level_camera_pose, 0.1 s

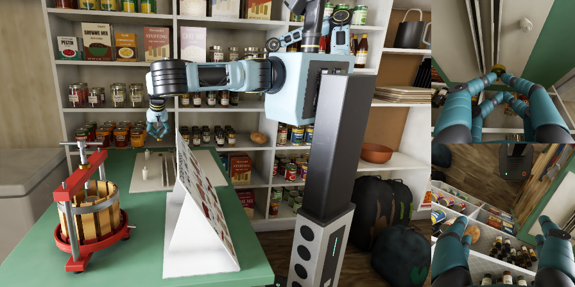R 269 149 1308, 0 100 0, -81 0 -59, 112, tips 19 -66 131, 19 66 131, -19 66 131, -19 -66 131. L -244 311 1071, -13 90 41, -95 0 -30, 5, tips 18 4 128, 19 -18 129, -19 -5 130, -19 5 130. Base. Camera 507, 1 31 95, 100 -3 0
R567537577500600500419500441112t500500500i500500500m500500500r500500500 L439578518487590541405500470005t500500500i500500500m500500500r500500500 B500500500

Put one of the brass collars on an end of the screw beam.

L436572501483591538409500459000t500479486i500536477m500535471r500465471
